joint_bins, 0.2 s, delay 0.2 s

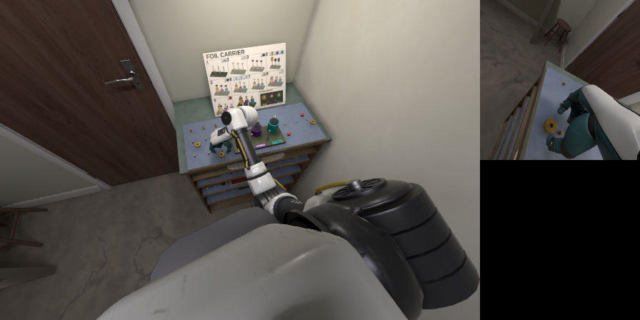R joints 19 0 98 33 -97 -55, 475 -135 50, -1 0 -100, 42 91 0, 26, tips 15 18 124, 16 75 126, 6 43 74, -10 40 66, -21 39 59. Torso joints 404. Base. Camera 58 -32 672, 47 -22 -86, -42 -91 0

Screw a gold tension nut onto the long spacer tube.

126 127 123 127 134 124 69 128 128 128 128 128 128 128 128 128 128 128 128 128 128 128 128 128 128 128
